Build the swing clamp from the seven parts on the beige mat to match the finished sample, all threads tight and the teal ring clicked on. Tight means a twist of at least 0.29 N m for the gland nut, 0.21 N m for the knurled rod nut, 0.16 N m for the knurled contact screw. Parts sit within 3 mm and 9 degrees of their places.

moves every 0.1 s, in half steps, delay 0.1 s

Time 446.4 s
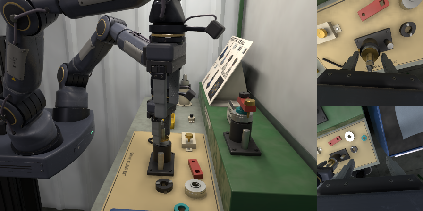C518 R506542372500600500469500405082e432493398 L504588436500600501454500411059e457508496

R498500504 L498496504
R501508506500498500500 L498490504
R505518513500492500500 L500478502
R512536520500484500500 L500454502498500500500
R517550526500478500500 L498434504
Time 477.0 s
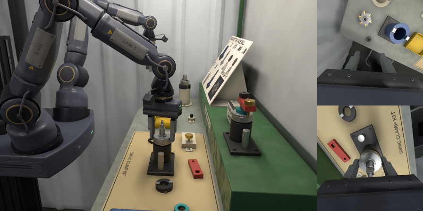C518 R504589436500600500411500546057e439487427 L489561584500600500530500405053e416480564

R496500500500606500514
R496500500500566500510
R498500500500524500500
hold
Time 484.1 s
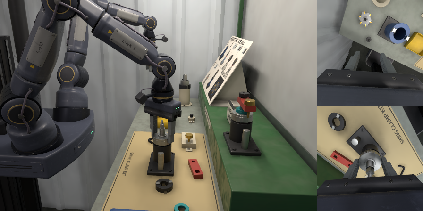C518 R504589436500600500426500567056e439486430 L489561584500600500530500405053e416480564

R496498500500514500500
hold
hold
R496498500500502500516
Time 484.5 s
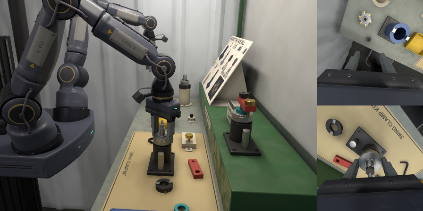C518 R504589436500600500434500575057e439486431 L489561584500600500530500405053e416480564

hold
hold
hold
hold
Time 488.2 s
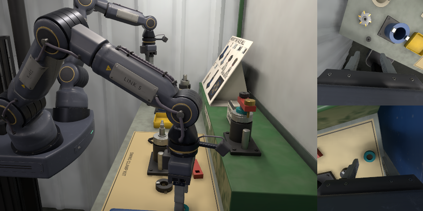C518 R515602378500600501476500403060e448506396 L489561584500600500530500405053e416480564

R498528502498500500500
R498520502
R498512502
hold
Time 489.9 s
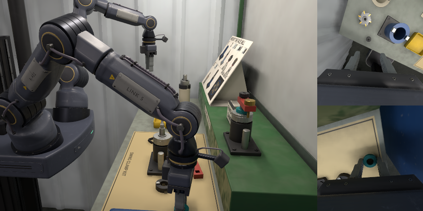C518 R515608378499600500476500403035e450508396 L489561584500600500530500405053e416480564

R500452502
R497436508
R494424515
R490422529e471468511
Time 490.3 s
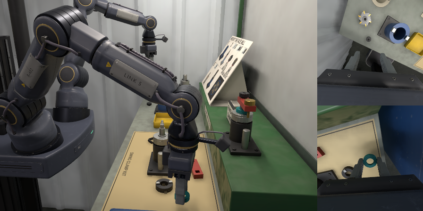C518 R515597379500600500476500403035e447504397 L489561584500600500530500405053e416480564

R488430547
R486440563
R485450579
R481456590
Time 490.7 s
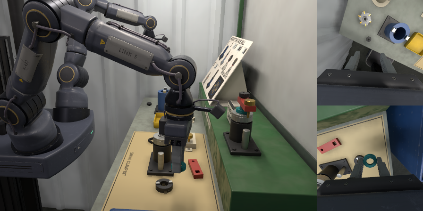C518 R513583390500600499476499403035e441497401 L489561584500600500530500405053e416480564

R479458590
R481458592502500500500
R481458594
R481462592
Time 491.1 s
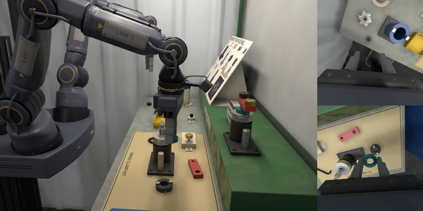C518 R509574410500600500476500403035e435490407 L489561584500600500530500405053e416480564

R481462590
R482468586
R483480575
R487494559
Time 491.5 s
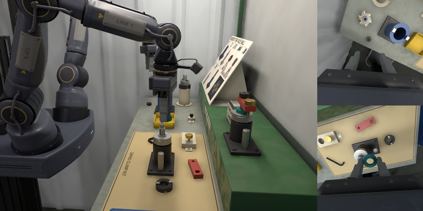C518 R505567428500600500476500403035e432486413 L489561584500600500530500405053e416480564

R489504541
R493510525
R497514510
R498512504
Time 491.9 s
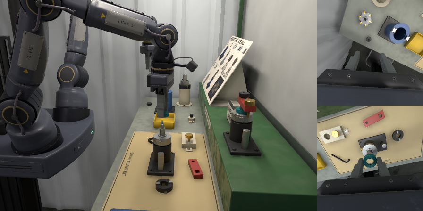C518 R504569436499600500476500403035e432486415 L489561584500600500530500405053e416480564

hold
hold
hold
R498502498500500498500
R498506498
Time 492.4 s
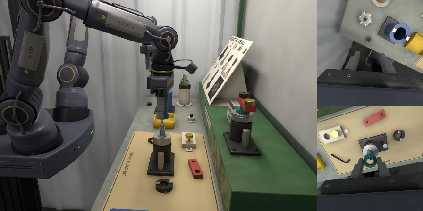C518 R504570437500600500476500403035e433486415 L489561584500600500530500405053e416480564

R496512498
R496518500
R498526500
R498530500
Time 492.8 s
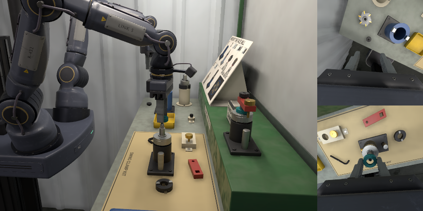C518 R504573437500600500476500403035e433486415 L489561584500600500530500405053e416480564

R498530498
R498530498
R496532498
R498530500
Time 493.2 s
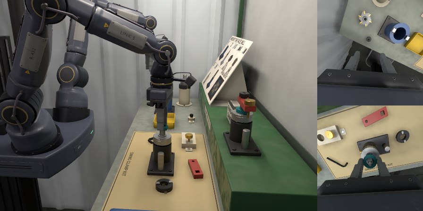C518 R504579436500600500476500403034e435487415 L488561584500600500530500405053e416480564

R498536500
R498524500
R498518498
R498510498
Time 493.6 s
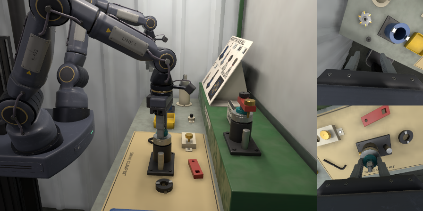C518 R504585436500600500476500403034e437488416 L489561584500600500530500405053e416480564

hold
R500508498
hold
R498500500
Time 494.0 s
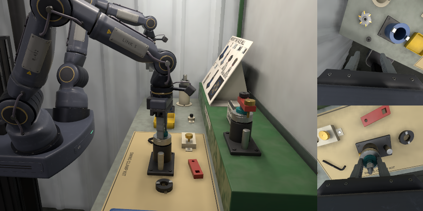C518 R504586436500600500476500403035e438489416 L489561584500600500530500405053e416480564

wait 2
R498500500
R498502500
hold
R498504500
hold
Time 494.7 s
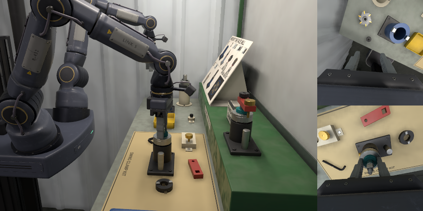C518 R504586436500600500476500403034e438489416 L489561584500600500530500405053e416480564

hold
hold
R498506500
hold
R498508500
hold
R498510500
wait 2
R498508500
R498504500
R498502500
R498498500500500500514
R498498500500500498509
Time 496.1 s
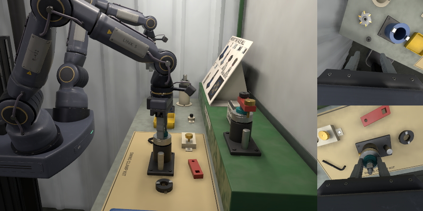C518 R504586436500600500476500403034e438489416 L489561584500600500530500405053e416480564

hold
hold
hold
R498496498
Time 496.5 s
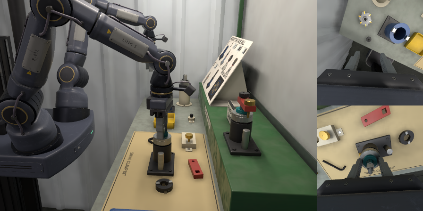C518 R504586436501600500476500403043e438489416 L489561584500600500530500405053e416480564

R498494498
R498494500
R498494500
hold
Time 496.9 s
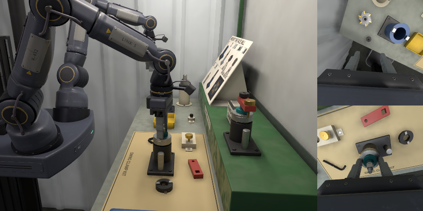C518 R504585436501600500476500403043e438488416 L489561584500600500530500405053e416480564

hold
R498500500500500500460
R498500500500500500460
R498498500500500500460
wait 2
R498500498500500500465
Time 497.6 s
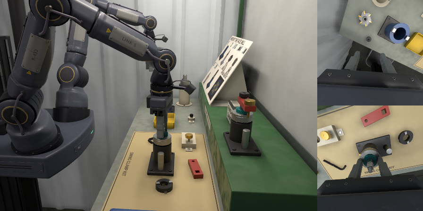C518 R504585436501600500476500403034e437488416 L489561584500600500530500405053e416480564

hold
hold
R498502500
R498504500
R498506500
hold
R498508498
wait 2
R498500500
hold
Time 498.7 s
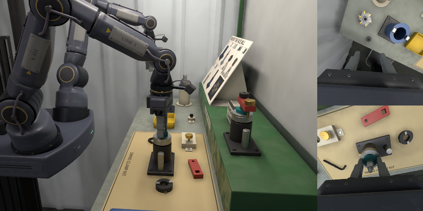C518 R504585436501600500476500403034e438488416 L488561584500600500530500405053e416480564

hold
hold
R498498500
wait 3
R498498500500500500517
hold
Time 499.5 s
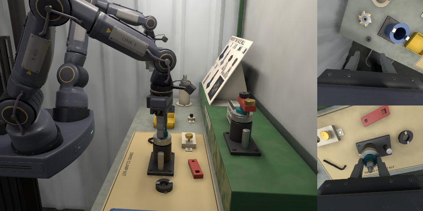C518 R504585436500600500476500403034e437488416 L489561584500600500530500405053e416480564

hold
hold
hold
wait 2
R498494498
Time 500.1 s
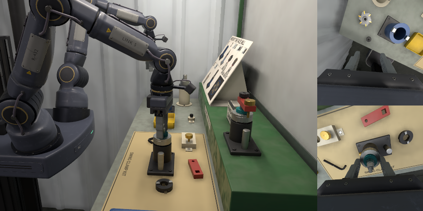C518 R504585436500600500476500403051e437488416 L489561584500600500530500405053e416480564

R498486496500502500500
R505478495500510500500
R511474489500522500500
R522480483500538500500
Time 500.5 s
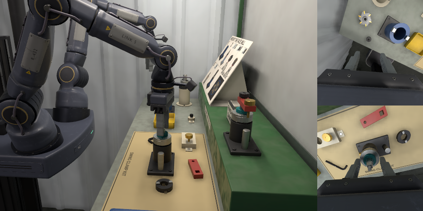C518 R504582436500600500473500404051e437488416 L489561584500600500530500405053e416480564

R533492474500552500503
R544512467500566500500
R551528464500576500505
R553536460500582498500
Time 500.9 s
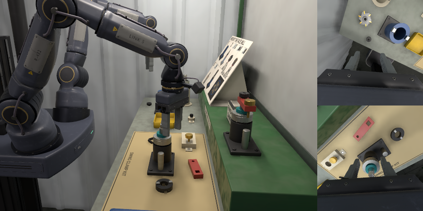C518 R511581431500600500441500419054e441490418 L489561584500600500530500405053e416480564

R551538460500582498500
R546542465500574498500
R540544471500560498500
R529542477500546500500
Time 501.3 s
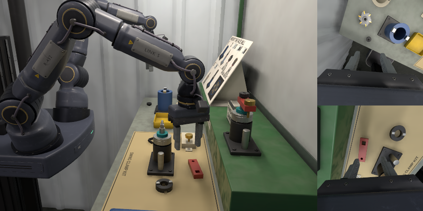C518 R524591422500600500404500471056e451497421 L489561584500600500530500405053e416480564

R518538484500532500503
R509530491500518498500
R502520496
R498508500
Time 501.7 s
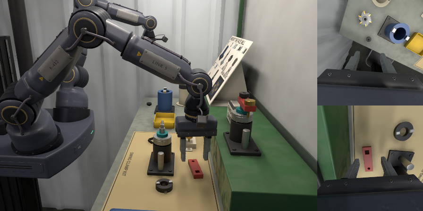C518 R528598419500600500400500491056e457503422 L489561584500600500530500405053e416480564

R498502500
hold
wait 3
R498504500
R498512502
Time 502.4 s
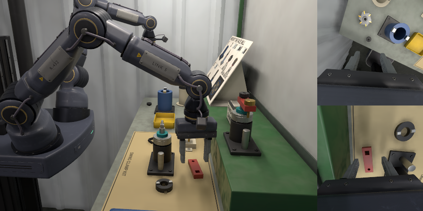C518 R528599419501600500400501491059e458503422 L489561584500600500530500405053e416480564

R498522502
R498530502
R498534502
R498530502
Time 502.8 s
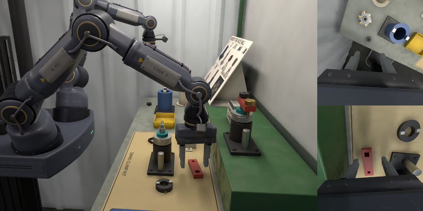C518 R528604420500600500400500491059e459505422 L489561584500600500530500405053e416480564

R498522500
R498514500
hold
hold
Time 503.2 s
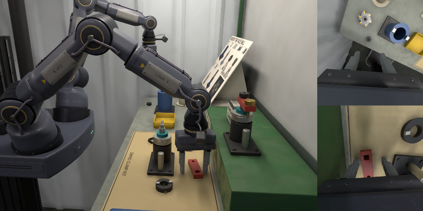C518 R528609420500600500400500491059e461507422 L489561584500600500530500405053e416480564

R498498498
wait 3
R498498500500500500460
R498498500500500500460
R498498500500500500460
hold
hold
R498500500500500500460
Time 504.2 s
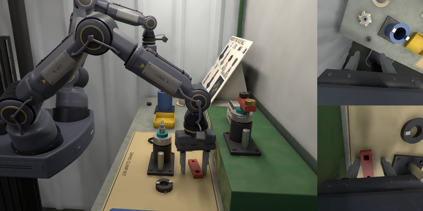C518 R528609420500600500400500491047e461507422 L489561584500600500530500405053e416480564

R496500500500500500467
hold
R496494500
R498484500
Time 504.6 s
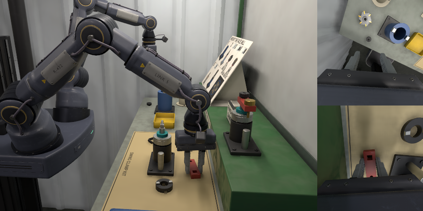C518 R528609420500600500400500491028e461507422 L489561584500600500530500405053e416480564

R500464498500500500500
R498442498
R498422500
R498404500
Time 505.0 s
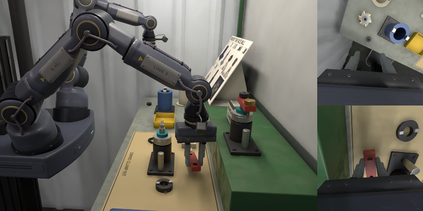C518 R528602420500600500400500491028e459505422 L489561584500600500530500405053e416480564

R498396500
R498392500500498500500
R496402502500490500500
R492418503500478500500
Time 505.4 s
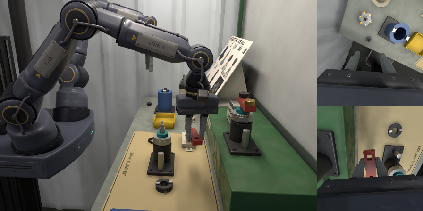C518 R527579420500600500401500489028e452498422 L489561584500600500530500405053e416480564

R487440507500462500500
R483462508500446500500
R479478510500434500500
R477490509500424502500
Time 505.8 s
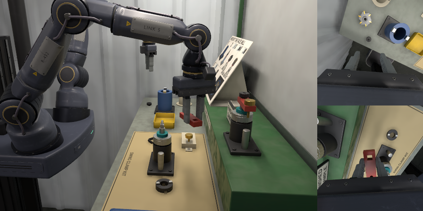C518 R525568422500600500409500459028e448494421 L489561584500600500530500405053e416480564

R475494511500418502500
R475498511500420500500
R475496511502420500500
R474496513502418500500
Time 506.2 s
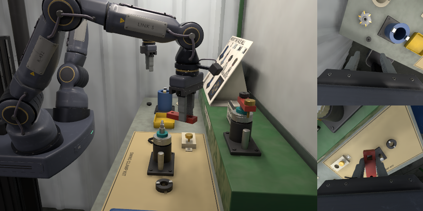C518 R520567424500600499448500415028e444492418 L489561584500600500530500405053e416480564

R476496511500418500500
R474496513500416500500
R475496511500418502500
R475496511500420502500e488500478
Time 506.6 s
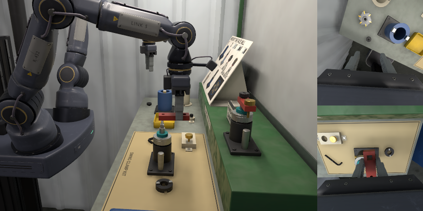C518 R515567427500600500506500400028e440490415 L489561584500600500530500405053e416480564

R475496511500418500500
R475496511500416500500
R474496513500418500500
R474496513500418500500
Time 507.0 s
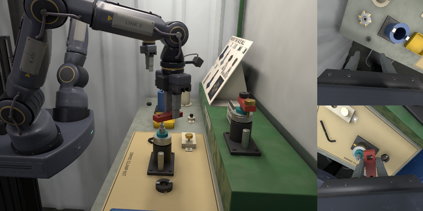C518 R510567429500600500562500422028e436489411 L489561584500600500530500405053e416480564

R474498513500420500500
R477502509500424500500
R481504508500432500500
R483508508500446500500
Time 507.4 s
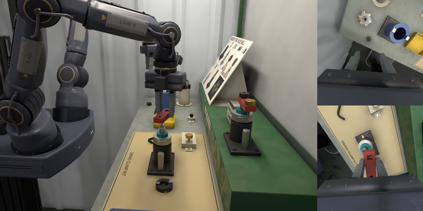C518 R506567432500600500595500468028e433489408 L489561584500600500530500405053e416480564

R487510507500464500500
R492510503500480500500
R496506500500490500500
hold
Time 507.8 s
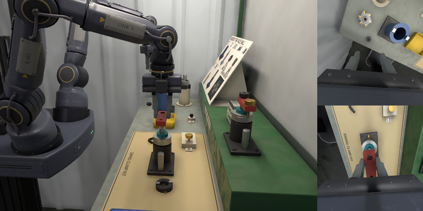C518 R504570433500600500600500491028e433489407 L489561584500600500530500405053e416480564

R498498500
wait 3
R496500500
R496504500
R498506500
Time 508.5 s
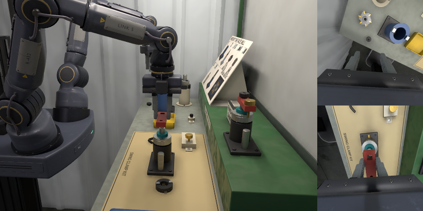C518 R504570433500600500600500492028e433489407 L489561584500600500530500405053e416480564

R498508500
R498508500
R498508500
R498508500
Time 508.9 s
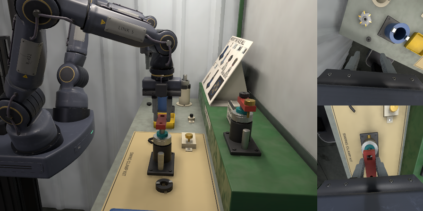C518 R504572433500600500600500492028e433489407 L489561584500600500530500405053e416480564

R496508500
R498508498
R498508498
R498508500
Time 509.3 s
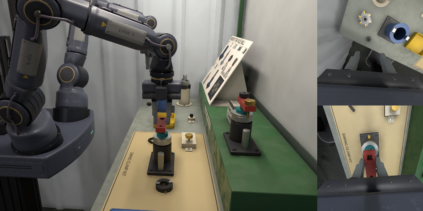C518 R504575433500600500600500492028e434490406 L489561584500600500530500405053e416480564

R498508500
R498508500
R498508500
R498508500
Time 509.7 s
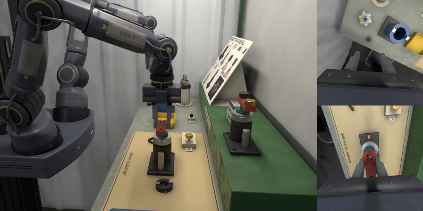C518 R504577433500600500600500492028e435490406 L489561584500600500530500405053e416480564

R498506500
R498504500
hold
R498498500
hold
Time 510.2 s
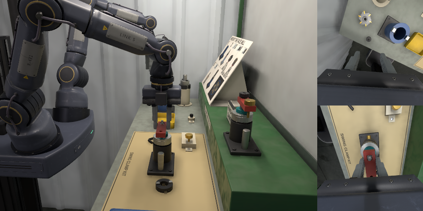C518 R504578433500600500600500492028e435490406 L488561584500600500530500405053e416480564

hold
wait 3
R498500500500500500516
hold
hold
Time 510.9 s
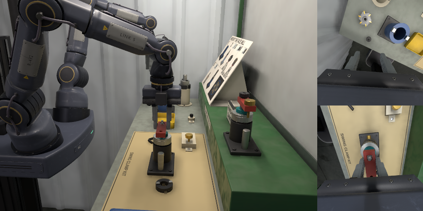C518 R504578433500600500600500492028e435490406 L489561584500600500530500405053e416480564

hold
R498498500
hold
R498496500 L498500500
R498490500 L498508500
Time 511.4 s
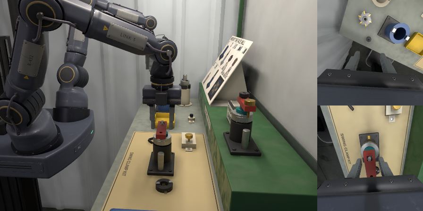C518 R504578433500600500600500492044e435491406 L489561584500600500530500405053e416480564

R496480498 L498518500500502500500
R495470491500506500500 L498536502500506500500
R494462483500516500500 L498552502500508500500
R489460471500530500500 L498574502500510500500
